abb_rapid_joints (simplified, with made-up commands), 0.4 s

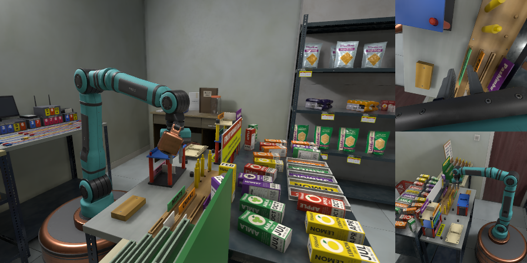R joints -21 1 101 0 78 47, 623 211 155, 0 0 -100, 45 89 0, 24. Base. Camera 1304 -169 458, -79 56 -24, 57 82 1
MoveAbsJ [-20.5,0.7,100.9,0.1,78.5,47.1], v10, fine, tool0;
g_MoveTo 23.8;
Set_base [0.0,0.0,0.0];

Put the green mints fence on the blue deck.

MoveAbsJ [-18.4,4.2,102.1,-0.2,73.7,65.6], v150, fine, tool0;
